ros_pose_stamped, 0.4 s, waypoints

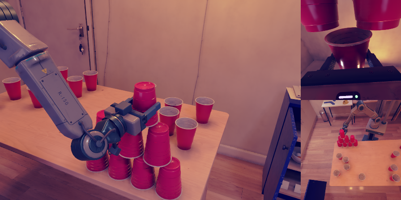R 564 -382 306, 97 19 14, -20 98 0, 73. Base. Camera 133 -866 620, 62 66 -43, 74 -67 3
pose: {position: {x: 0.5638, y: -0.3822, z: 0.3060}, orientation: {x: -0.062, y: 0.651, z: 0.076, w: 0.753}}
gripper: {position: 0.0726}
base: {forward: 0.0000, left: 0.0000, turn_left: 0.000}

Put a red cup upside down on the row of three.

pose: {position: {x: 0.5635, y: -0.3822, z: 0.2944}, orientation: {x: -0.063, y: 0.651, z: 0.076, w: 0.753}}
gripper: {position: 0.0712}
base: {forward: 0.0001, left: 0.0000, turn_left: 0.000}
